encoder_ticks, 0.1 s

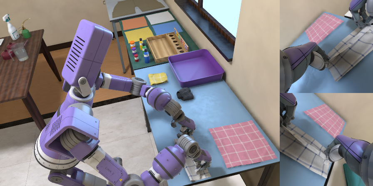R joints 65 30 -33 90 35 -84 20, 570 -188 810, -21 -4 -98, 96 15 -22, 0, tips 10 54 119, 21 47 124, 4 67 124, -12 54 122. L joints 84 17 -67 86 35 -84 56, 551 -1 810, -22 2 -98, -97 7 22, 0, tips 17 -44 122, 22 -56 126, 5 -54 125, -12 -50 122. Torso joints 405. Base. Camera 367 -804 1876, -2 75 -66, 99 -9 -13
2792,2386,1672,3071,2447,1095,2272,0,10,54,119,21,47,124,4,67,124,-12,54,122,2999,2236,1282,3027,2452,1092,2684,0,17,-44,122,22,-56,126,5,-54,125,-12,-50,122,405,0,0,2048

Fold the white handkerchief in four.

2741,2433,1687,3187,2440,1106,2317,0,16,54,119,20,41,122,4,66,124,-12,54,122,2983,2265,1276,3129,2402,1068,2743,0,16,-53,119,21,-47,122,4,-52,124,-12,-50,122,406,0,0,2048
